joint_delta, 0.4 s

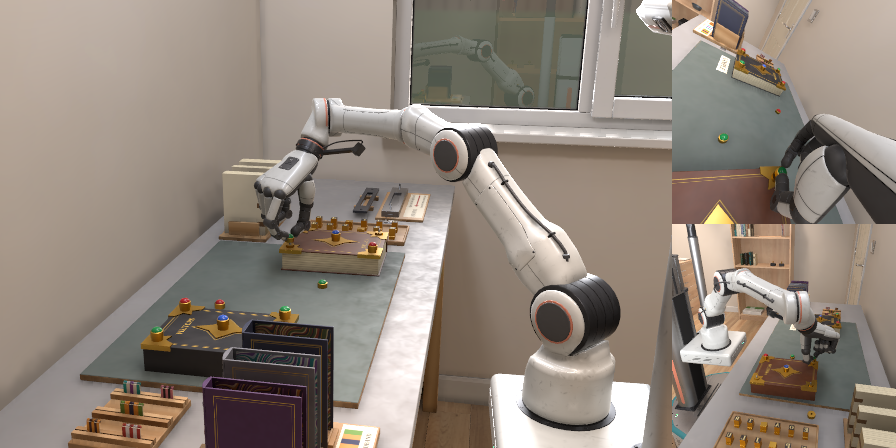R joints 43 43 51 3 112 -136, 627 -331 881, 3 4 -100, 57 82 5, 4, tips 24 47 155, 26 81 157, 10 64 89, -15 61 79, -32 59 72. Torso joints 301. Base. Camera 297 1259 1423, 13 -95 -30, -99 -14 1

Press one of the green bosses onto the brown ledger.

R500500507503493500496t501510496i502490494m500500500r500500500l500500500 B500500500
